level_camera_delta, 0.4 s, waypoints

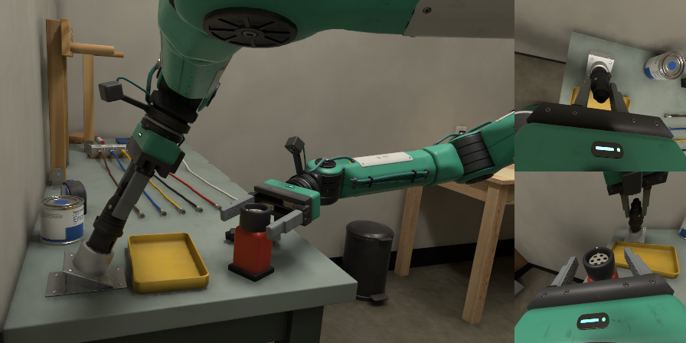R 4 229 642, -66 17 -73, -75 0 67, 90. L -187 203 600, -43 89 -14, -39 -4 92, 35. Camera 320, 2 22 97, 100 -7 0

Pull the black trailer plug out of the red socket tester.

R500500500 L493516497500500500465
